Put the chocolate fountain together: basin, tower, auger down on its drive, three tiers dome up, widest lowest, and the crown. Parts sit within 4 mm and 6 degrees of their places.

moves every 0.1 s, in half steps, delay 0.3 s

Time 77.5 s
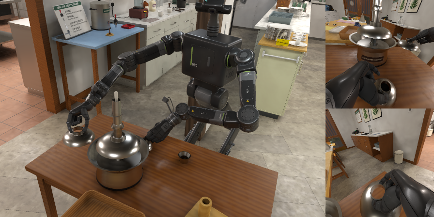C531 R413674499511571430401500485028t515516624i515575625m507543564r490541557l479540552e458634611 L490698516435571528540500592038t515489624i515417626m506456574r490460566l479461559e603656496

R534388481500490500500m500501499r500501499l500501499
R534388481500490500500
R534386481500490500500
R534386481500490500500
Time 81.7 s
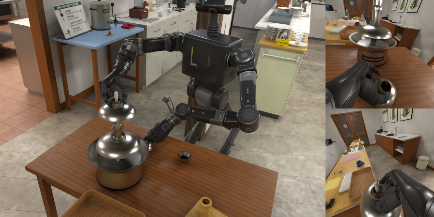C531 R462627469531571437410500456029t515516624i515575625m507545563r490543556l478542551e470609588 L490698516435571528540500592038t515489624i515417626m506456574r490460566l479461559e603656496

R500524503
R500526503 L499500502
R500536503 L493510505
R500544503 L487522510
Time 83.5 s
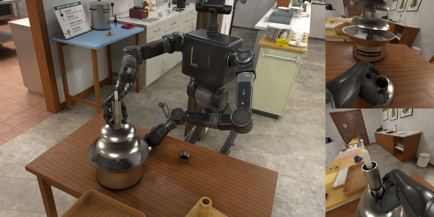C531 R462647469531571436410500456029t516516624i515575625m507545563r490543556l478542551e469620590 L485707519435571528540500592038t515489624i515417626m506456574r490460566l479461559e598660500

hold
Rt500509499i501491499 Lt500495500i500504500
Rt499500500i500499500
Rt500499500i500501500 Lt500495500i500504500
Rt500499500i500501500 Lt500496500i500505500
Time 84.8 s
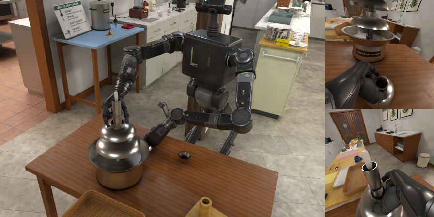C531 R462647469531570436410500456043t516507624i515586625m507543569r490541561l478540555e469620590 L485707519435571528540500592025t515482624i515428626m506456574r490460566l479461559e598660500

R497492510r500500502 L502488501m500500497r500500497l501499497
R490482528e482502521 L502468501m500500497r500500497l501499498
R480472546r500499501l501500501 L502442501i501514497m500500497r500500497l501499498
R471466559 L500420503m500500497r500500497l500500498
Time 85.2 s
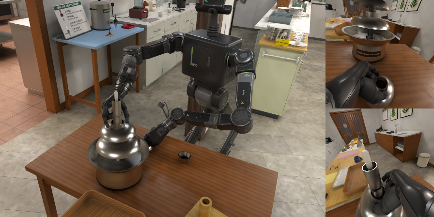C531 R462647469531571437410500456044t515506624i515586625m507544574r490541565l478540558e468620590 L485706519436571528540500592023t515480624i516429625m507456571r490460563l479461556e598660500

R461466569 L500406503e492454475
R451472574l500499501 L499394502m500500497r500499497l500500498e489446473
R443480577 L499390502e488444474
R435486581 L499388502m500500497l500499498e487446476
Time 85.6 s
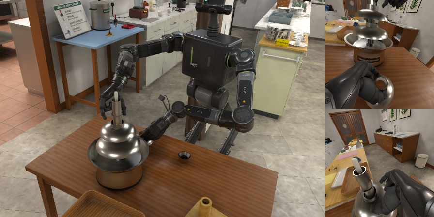C531 R456641480531570436410500456044t515507624i515586625m507544574r490540566l479540559e461618600 L485692519435571528540500592023t515480624i515429625m507456567r490460560l479460554e598654496

R433488580 L498386499e485442477
R438490574 L498386493m500499498r499499499l500499499e485440480
R453490559 L494386485e487438481
R467494543 L492390475e489438485
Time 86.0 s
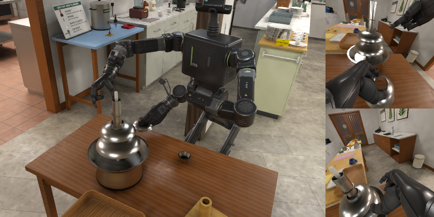C531 R443638496531570436410500456044t515507624i515586625m507544574r490540566l478539560e454618616 L485670519435571528540500592023t515480624i515429625m507456564r490459557l478459552e595643491

R482496524 L487394466r500499499e489438488
R492496509 L482396456e489440491
L480400449e491446492
L478404445e488448495
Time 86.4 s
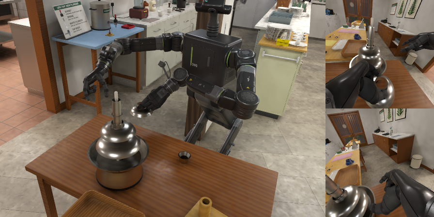C531 R435637505531570436410500456044t515507624i515586625m507544574r490540566l478539560e451618624 L483648514436571528540500592023t515480624i515429625m507455563r490458556l478459551e593630488

L478406442e486448498
L476404441e483448501
L476406441
L476406441
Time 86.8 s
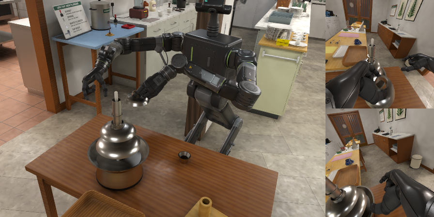C531 R435638505532570436410500456044t515507624i515586625m507544574r490540566l478539560e451618624 L478629503436571529540500592023t515480624i515429625m507455563r490458556l478459551e590619487

L478408442
L478406442
L474420434
L468442420
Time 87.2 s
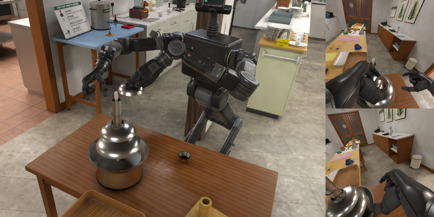C531 R435637505531570436410500456044t515507624i515586625m507544574r490540566l478539560e451618624 L472610491436571529540499592023t515480624i515429625m507455563r490458556l478459551e585609488

L467474418e461476522
L469502425e463486519
L478528445
R503498503 L490550471
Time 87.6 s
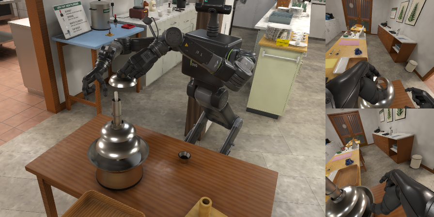C531 R435637505531570436410500456044t515507624i515586625m507544574r490540566l478539560e451618624 L466598476436571529541499591023t515480624i515429625m507455563r490458556l478459551e577602492

L499560492
L506564500
L503556503
L503544503
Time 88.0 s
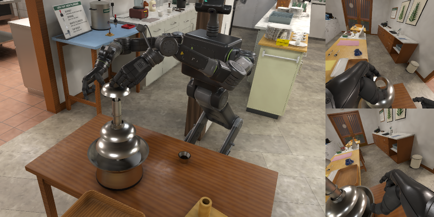C531 R434637505532570436410500456044t515507624i515586625m507544574r490540566l478539560e451618625 L463607468436571529540500592023t515480624i515429625m507455563r490458556l478459551e575605493

L502526501
L502510501
L503500503
hold
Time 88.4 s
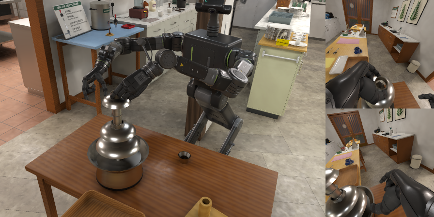C531 R435637505531570436410500456044t515507624i515586625m507544574r490540566l478539560e451618625 L463616468435571528540500592023t515480624i515429625m507455563r490458556l478459551e577611491

hold
hold
hold
R503498500
hold
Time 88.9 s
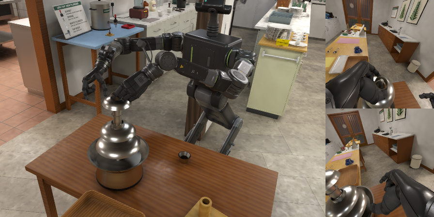C531 R435637505532570436410500456044t515507624i515586625m507544574r490540566l478539560e451618625 L463617468436571528540500592023t515480624i515429625m507455563r490458556l478459551e577611491

R503498500
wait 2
Rt500501500 L503504500
Rt500505500i501495500l500500499 L501512498
Rt500502500i500498500l501500500 L501518498
R507498501t500503500i500497500 L503522500
R524506499500496500500t500501500i499500500 L502532501
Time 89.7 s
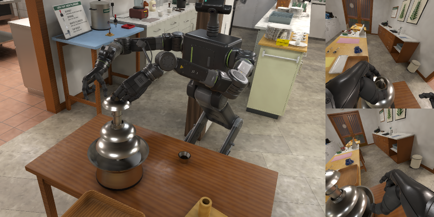C531 R435637505531570436410500456042t515508624i515585625m507544574r490540566l478539560e451618624 L463618468436571528540500592023t515480624i515429625m507455563r490458556l478459551e577612491

R545516499500492500500 L502544501
R574526496500486500500 L504550501e508522496
R595534496500482500500i501500500 L504544501
R606542495498480499500 L504534501
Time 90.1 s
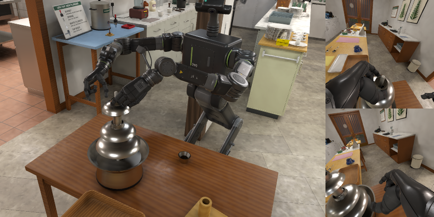C531 R439639505533570437411500453038t515510624i515583625m507544574r490540566l479539560e451619625 L462625468436571528540500592023t515480624i515429625m507455563r490458556l478459551e578616491

R606544495498480499500 L502522501
R605550497498478499500 L502512501
R603554495498478499500
R599558494498478499500
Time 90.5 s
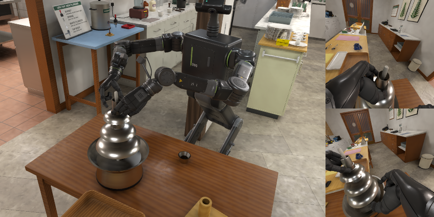C531 R459648504541570442418500443038t515511624i515583625m507544574r490540566l479539560e452624625 L463633468435571528540500592023t515480624i515429625m507455563r490458556l478459551e580620490

R599562494498478499500
R595566496498478499500
R592570496498480499500
R589574497498480499500
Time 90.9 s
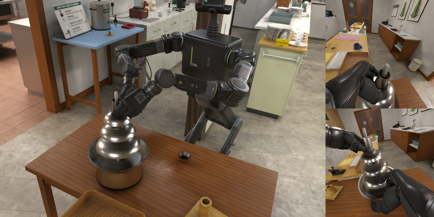C531 R480660502550569448428500431038t515511624i515583625m507544574r490540566l479539560e454632621 L463634468435571528540500592023t515480624i515429625m507455563r490458556l478459551e580620491

R585576495498480499500
R585580495498478499500
R583580494498480499500
R580580494498480499500
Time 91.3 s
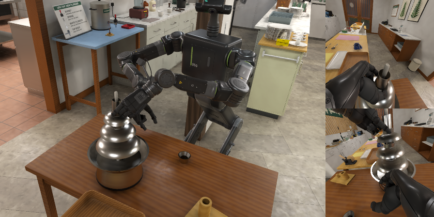C531 R498675502558568455439500421038t515511624i515583625m507544574r490540566l479539560e458641617 L463634468436571528540500592023t515480624i515429625m507455563r490458556l478459551e580620491

R580580492498480499500
R571574490500482500500
R561566486500484500500
R544550488498488499500
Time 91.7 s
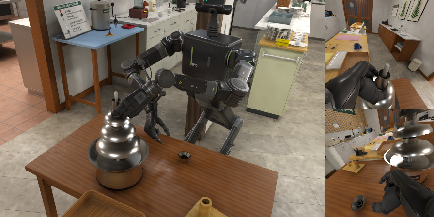C531 R515692500564567464451500413038t515511624i515583625m507544574r490540566l479539560e465650611 L463634468436571528540500592023t515480624i515429625m507455563r490458556l478459551e580620491

R529534490498492499500
R514516496
hold
hold
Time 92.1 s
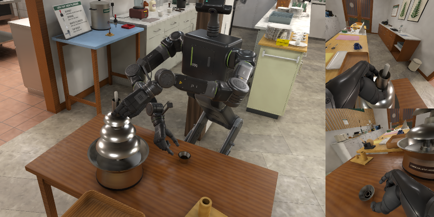C531 R525703498568567470459500409038t515511624i515583625m507544574r490540566l479539560e471654605 L463634468435571528540500592023t515480624i515429625m507455563r490458556l478459551e580620491

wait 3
L500496503
hold
R500498503
hold
hold
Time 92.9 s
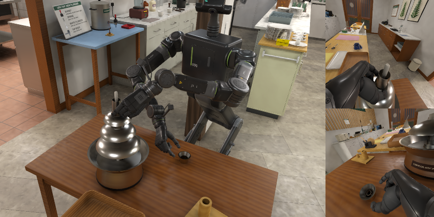C531 R525704497568567470460500408038t515511624i515583625m507544574r490540566l479539560e471654604 L463633468435571528540500592023t515480624i515429625m507455563r490458556l478459551e579620491

R513508497
R526522491
R537530487
R537528487
R532524490499500502500
R522516492
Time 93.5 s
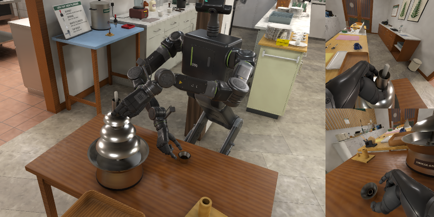C531 R529708495568567470460500408038t515511624i515583625m507544574r490540566l479539560e475658602 L463633468435571528540500592023t515480624i515429625m507455563r490458556l478459551e579620491

R513508497
hold
hold
hold
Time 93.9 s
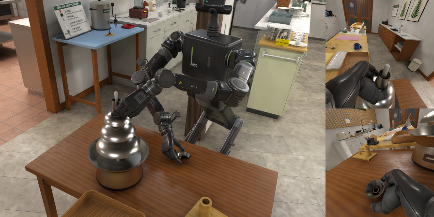C531 R534712493568567470460499408038t515511624i515583625m507544574r490540566l479539560e480661600 L463633468435571528540500592023t515480624i515429625m507455563r490458556l478459551e579620491

Rt500504500i500495500 Lt501493499i501507499
Lt500501500i500501500
Rt500504500i500495500 Li500499500
Rt500504500i500495500 Lt500501500i500499500
Rt500504500i500495500 Lt500501500i500498500
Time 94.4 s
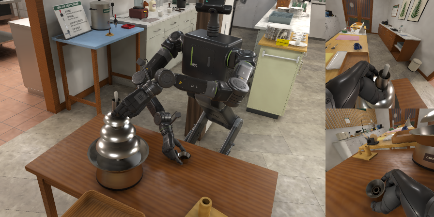C531 R534712493568567470460499408034t515513624i515579626m507544574r490540566l479539560e480662600 L463633468435571528540500592025t515481624i515429625m507455563r490458556l478459551e579620491

Rt500504500i500495500 Lt500503500i500497500
Rt500504500i500495500 Lt500508500i500490500m500501504r500500503l500500502
Rt500504500i500495500 Lt500506500m500502507r500501504l500501503
Rt500501500i500498500 Lm500502507r500503504l501502506
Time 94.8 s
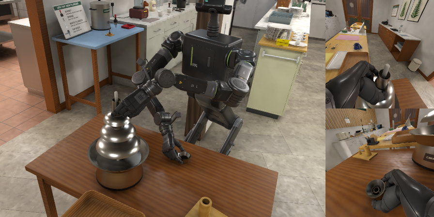C531 R534712493568567470460499408026t515518624i516574626m507544574r490540566l479539560e480662600 L463633468435571528540500592028t515483624i515426625m507455563r490458556l478459551e579620491

Rt500506499i500494499m500500499r500501499l500500499 Lm500500506r500501505
Rt500510498i501490497m500500497r500500497l500500497 Lm500499504r500500504l500500503
Rt500511498i501489497 Lm500499503r500499503l500500502
R500488503t500513498i501488497m500500497r500500497l501500497 L508492499r500500502l500500502
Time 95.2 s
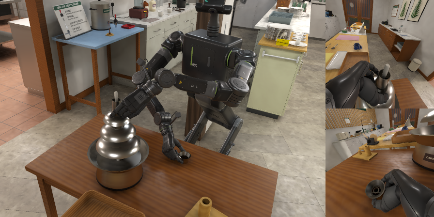C531 R534712493568567470460499408025t515519625i515572626m507544574r490540565l479539559e480662600 L463633468435571528540500592037t515489624i515417625m507457571r490460561l479461557e579620491

R500468503t501513498i501488498m500500497r500500497l501501497 L525484492r500500502
R497444500500500500500m500500497r500500497e478468495 L544472485
R496422499m500500497r500500497l500500498 L558466478r500500501
R484408497500504500500m500500497r500501497l500500498 L570464467
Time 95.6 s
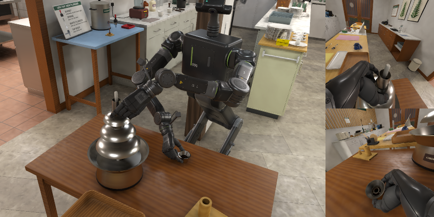C531 R534710494568567470460499408023t515519624i515571625m507544570r490540562l479539555e479661600 L465632467435571528540500592038t515490624i515417625m507456574r490460565l478461559e581620490

R468402494500510500500 L576472457
R455402488500514500500m500500497l500501498 L579478449
R448402488500516500500m500500497r499501498 L583486442e563496487
R448402488500516500500 L580488439e560494491
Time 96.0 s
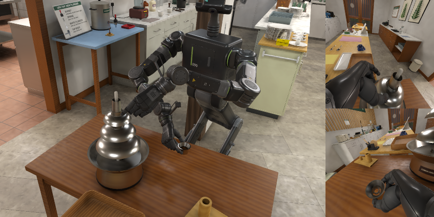C531 R531693492567567468457500410023t515520624i515571625m507544566r491541558l479540553e473653600 L478626460435571528540500592038t515490624i515417625m507456574r490460566l478461559e592618486

R446402486500518500500 L574490442
R449404486500518500500t501512498m500501499r500502499l500501499 L560492456
R448402488500516500500 L543494471
R446404486500516500500 L524494484
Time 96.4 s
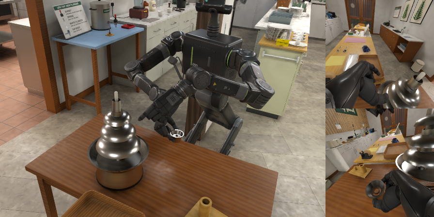C531 R520673489562568460446500416023t515520624i515571625m507544563r490541556l479541551e468644600 L494624447435571528540500592038t515490624i515417625m507456574r490460566l478461559e604618484

R445402488500518500500
R446400486500518500500
R448404488500516500500
R449402486500516500500 L502496504
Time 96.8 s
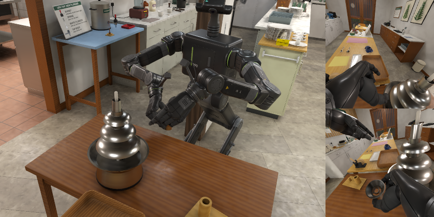C531 R509654485557567453436500423024t515520624i515571625m507545562r490543556l478542551e465633599 L500624442435571528540500592038t515490624i515417625m507456574r490460566l478461559e608618484

R446402486500518500500
R449400486499518502500
R446400486499518502500
R448402488500516500500
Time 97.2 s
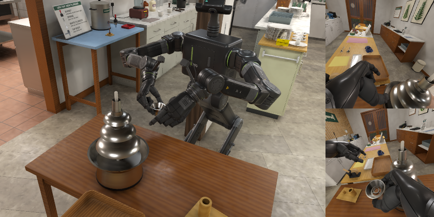C531 R498635482551568447428500431024t515520624i515571625m507545562r490543556l478542551e464622597 L500623442435571528540500592038t515490624i515417625m507456574r490460566l478461559e608618484

R446402486498518499500
R440410484499518502500
R427426481499518502500
R416446476500518500500
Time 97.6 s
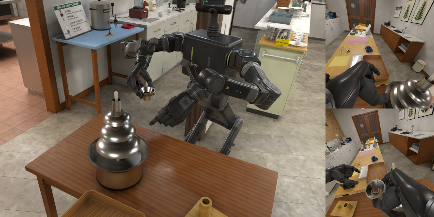C531 R487615478544567441420500440024t515520624i515571625m507545562r490543556l478542551e465610594 L500624442435571528540500592038t515490624i515417625m507456574r490460566l478461559e608618484

R407472474500518500500
R419498479499516502500
R439522485497512500500
R465534492
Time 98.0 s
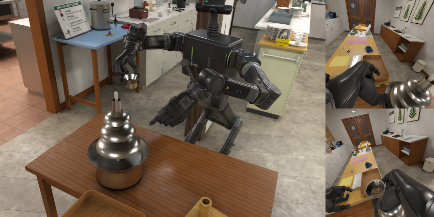C531 R470604473536568436413500451024t515520624i515571625m507545562r490543556l478542551e470602590 L500623442435571528540500592038t515490624i515417625m507456574r490460566l478461559e608618484

R487534500
R497524503500502500500
hold
hold
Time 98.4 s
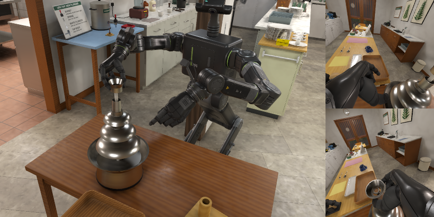C531 R461610470533567434411500455024t515520624i515571625m507545562r490543556l478542551e470604588 L500624442435571528540500592038t515490624i515417625m507456574r490460566l478461559e608618484

hold
R500504503
R500512503
R499516504
R499516504
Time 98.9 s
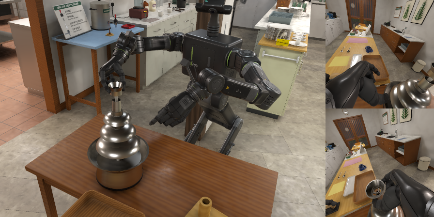C531 R461611470533567434410500456024t515520624i515571625m507545562r490543556l478542551e470605588 L500623442435571528540500592038t515490624i515417625m507456574r490460566l478461559e608618484

R499518504
R502520504
R502520504
R502518504
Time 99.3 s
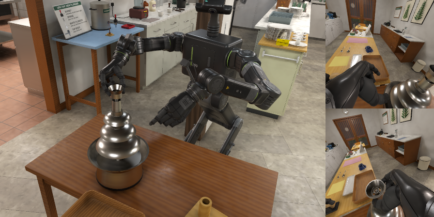C531 R461615470533567434410500456024t515520624i515571625m507545562r490543556l478542551e469608589 L500624442435571528540500592038t515490624i515417625m507456574r490460566l478461559e608618484

R499518504
R499516504
R500510503
hold
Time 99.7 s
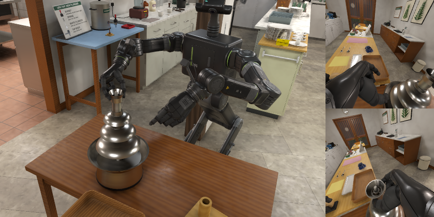C531 R461619470533567434410500456024t515520624i515571625m507545562r490543556l478542551e469610590 L500623442435571528540500592038t515490624i515417625m507456574r490460566l478461559e608618484

hold
hold
Rt500506499i501494499
Rt500499500i500499500
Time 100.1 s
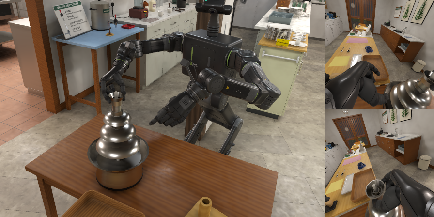C531 R461622470533567434410500456024t515519624i515571625m507545562r490543556l478542551e469611590 L500623442435571528540500592038t515490624i515417625m507456574r490460566l478461559e608618484

Ri500501500
Rt500499500i500502500
Rt500498500i500502500
Rt500497500i500503500
Rt500492500i500509500m500499504r500498504l500499503
Ri500509500m500498507r500499504
Rt500496500m500499508r500498507l501498506
Rm499500506l501499503
Rm499500505r500500503l500500502
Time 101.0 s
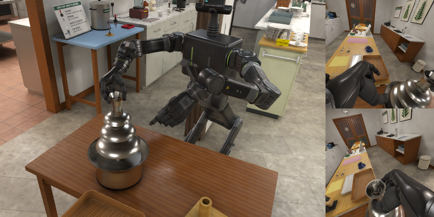C531 R461622470533567434410500456035t514512624i515579626m507544565r490542558l478541552e469611590 L500624442435571528540500592038t515490624i515417625m507456574r490460566l478461559e608618484

Rr500500502l500500502
R495492512m500500502r500500502
R487484528r500500502
R479472547r500500502l500500502
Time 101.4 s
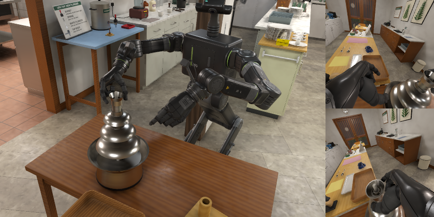C531 R461622470533567434410500456038t515510624i515583626m506543573r490541563l478540556e469611590 L500623442435571528540500592038t515490624i515417625m507456574r490460566l478461559e608618484

R470466561
R462466567
R452472572l501500500
R443478577
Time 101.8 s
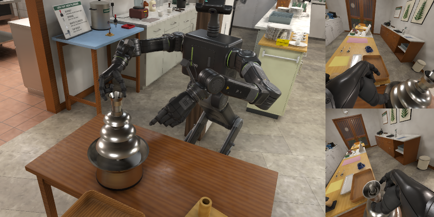C531 R458618476532567434410500456039t515510624i515583626m506543574r490541566l478539559e463610596 L500624442435571528540500592038t515490624i515417625m507456574r490460566l478461559e608618484

R435484581
R433488580
R437492575
R450492560
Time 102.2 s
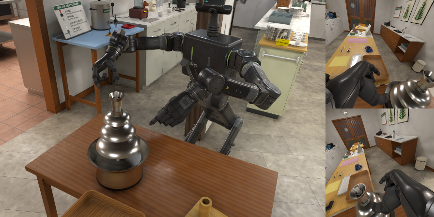C531 R448613490532567433410500456039t515510624i515583626m506543574r490541566l479539559e456609610 L500623442435571528540500592038t515490624i515417625m507456574r490460566l478461559e608618484

R464494543
R481496526
R493498512
hold
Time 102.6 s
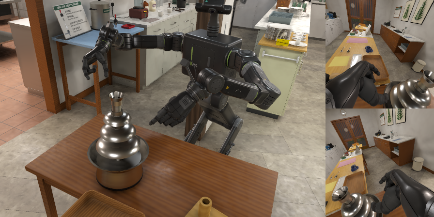C531 R436612503533567433410500456039t515510624i515583626m506543574r490541566l479539559e452610620 L500623443435571528540500592038t515490624i515417625m507456574r490460566l478461559e608618484

hold
hold
hold
hold
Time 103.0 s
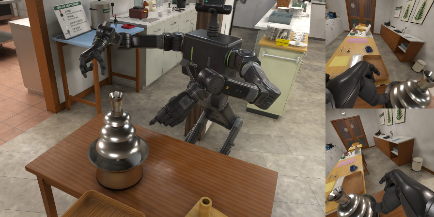C531 R434612505533567434410500456039t515510624i515583626m506543574r490541566l479539559e452611621 L500623442435571528540500592038t515490624i515417625m507456574r490460566l478461559e608618484

hold
hold
hold
hold
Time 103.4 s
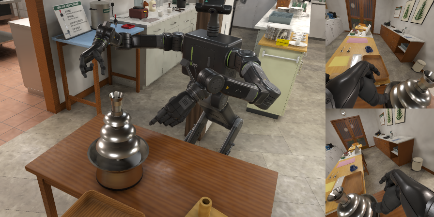C531 R434612505533567434410500456039t515510624i515583626m506543574r490541566l479539559e452611621 L500623443435571528540500592038t515490624i515417625m507456574r490460566l478461559e608618484

hold
hold
hold
hold
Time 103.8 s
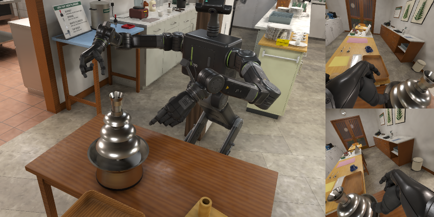C531 R434612505533567434410500456039t515510624i515583626m506543574r490541566l479539559e452611621 L500623442435571528540500592038t515490624i515417625m507456574r490460566l478461559e608618484

done
